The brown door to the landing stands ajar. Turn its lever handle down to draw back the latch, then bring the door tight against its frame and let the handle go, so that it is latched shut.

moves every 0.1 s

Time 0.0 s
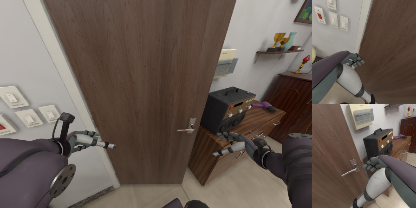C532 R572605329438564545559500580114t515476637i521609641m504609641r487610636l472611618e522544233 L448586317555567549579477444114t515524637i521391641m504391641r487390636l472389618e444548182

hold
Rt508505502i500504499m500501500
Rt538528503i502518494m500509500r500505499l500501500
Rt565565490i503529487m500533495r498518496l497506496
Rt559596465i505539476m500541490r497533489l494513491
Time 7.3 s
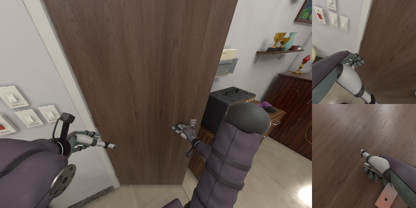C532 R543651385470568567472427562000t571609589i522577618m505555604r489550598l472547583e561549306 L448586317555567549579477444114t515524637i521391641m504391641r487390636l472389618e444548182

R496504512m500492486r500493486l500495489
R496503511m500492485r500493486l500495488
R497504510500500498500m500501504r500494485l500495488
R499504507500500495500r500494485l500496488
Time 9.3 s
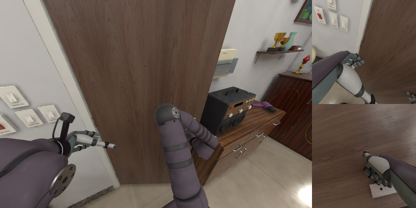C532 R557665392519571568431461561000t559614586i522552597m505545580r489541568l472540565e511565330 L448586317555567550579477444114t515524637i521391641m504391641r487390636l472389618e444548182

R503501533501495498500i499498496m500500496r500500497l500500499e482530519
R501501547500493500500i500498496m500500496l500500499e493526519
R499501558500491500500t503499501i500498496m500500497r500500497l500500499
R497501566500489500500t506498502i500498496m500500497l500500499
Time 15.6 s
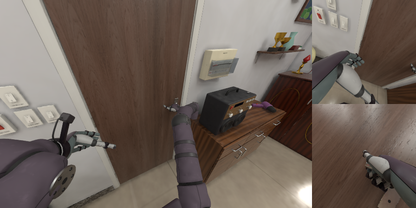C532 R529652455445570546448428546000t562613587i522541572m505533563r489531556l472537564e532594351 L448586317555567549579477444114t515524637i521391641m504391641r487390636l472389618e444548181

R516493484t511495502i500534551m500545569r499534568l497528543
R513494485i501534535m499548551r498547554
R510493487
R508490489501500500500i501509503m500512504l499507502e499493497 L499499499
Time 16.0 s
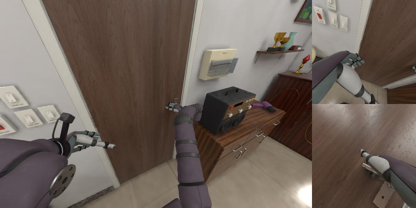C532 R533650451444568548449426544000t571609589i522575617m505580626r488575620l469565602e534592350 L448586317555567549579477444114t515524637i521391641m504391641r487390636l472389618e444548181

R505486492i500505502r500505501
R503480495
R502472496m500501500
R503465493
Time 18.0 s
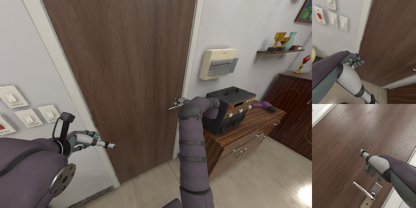C532 R546625428444568548449426544000t571609589i522580619m505584627r488578621l469568603e535568337 L448586317555567549579477444114t515524637i521391641m504391641r487390636l472389618e444548181

hold
hold
hold
hold
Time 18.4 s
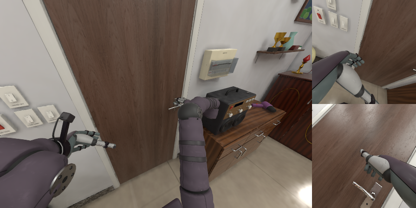C532 R546625428444568548449426544000t571609589i522580619m505584627r488578621l469568603e535568337 L448586317555567549579477444114t515524637i521391641m504391641r487390636l472389618e444548181

done
